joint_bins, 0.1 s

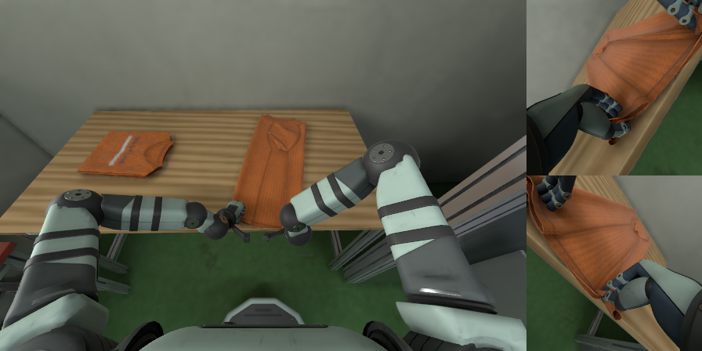R joints 98 8 47 118 62 48 21, 427 -83 23, 3 -1 -100, 100 -3 3, 0, tips 12 30 104, 18 39 104, 3 41 106, -11 39 102. L joints 79 38 65 116 26 55 -55, 457 87 15, 11 -4 -99, -96 25 -12, 21, tips 12 -19 105, 18 -52 105, 4 -52 105, -11 -52 102. Torso joints 762. Base. Head 0 52. Camera 128 1 688, 62 0 -79, 0 -100 0

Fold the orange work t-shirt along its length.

128 128 128 128 128 128 128 0 128 128 128 128 128 128 128 128 128 128 128 128 128 128 129 127 129 127 129 32 128 127 128 128 129 128 128 129 128 128 129 128 128 128 128 128 128 128
